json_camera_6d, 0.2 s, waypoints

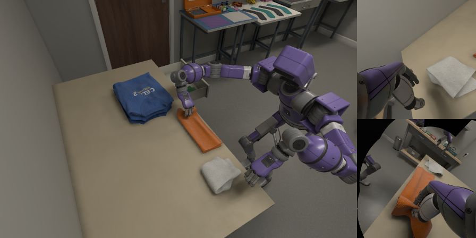R 54 -41 1220, -4 65 76, 48 68 -55, 6, tips 16 40 122, 20 61 125, 4 62 125, -13 57 122. L 309 232 838, -1 69 73, 88 -34 34, 42, tips 15 -18 124, 21 -75 126, 4 -76 125, -13 -76 122. Base. Camera 1697, 2 -69 -73
{"right": {"position": [0.054, -0.041, 1.220], "rotation": [0.879, -0.337, 0.338, 0.476, 0.683, -0.554], "gripper": 0.006, "thumb": [0.016, 0.040, 0.122], "index": [0.020, 0.061, 0.125], "middle": [0.004, 0.062, 0.125], "ring": [-0.013, 0.057, 0.122]}, "left": {"position": [0.309, 0.232, 0.838], "rotation": [-0.478, -0.643, 0.599, 0.878, -0.339, 0.337], "gripper": 0.042, "thumb": [0.015, -0.018, 0.124], "index": [0.021, -0.075, 0.126], "middle": [0.004, -0.076, 0.125], "ring": [-0.013, -0.076, 0.122]}, "base": [0.000, 0.000, 0.000]}

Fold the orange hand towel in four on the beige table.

{"right": {"position": [0.058, -0.047, 1.204], "rotation": [0.875, -0.346, 0.339, 0.483, 0.674, -0.558], "gripper": 0.000, "thumb": [0.017, 0.055, 0.116], "index": [0.021, 0.048, 0.121], "middle": [0.004, 0.056, 0.123], "ring": [-0.013, 0.056, 0.122]}, "left": {"position": [0.308, 0.232, 0.838], "rotation": [-0.478, -0.643, 0.599, 0.878, -0.339, 0.337], "gripper": 0.041, "thumb": [0.015, -0.018, 0.124], "index": [0.021, -0.075, 0.126], "middle": [0.004, -0.076, 0.125], "ring": [-0.013, -0.077, 0.122]}, "base": [0.000, 0.000, 0.000]}
